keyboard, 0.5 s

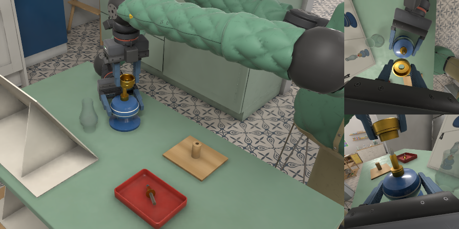R -97 705 974, 37 17 -91, -93 0 -37, 88. L -90 594 957, 0 100 0, 90 0 43, 44. Camera 761, 4 59 80, 100 -6 0

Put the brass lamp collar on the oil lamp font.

R> x14 L> a8 f4 w21 q3 x12
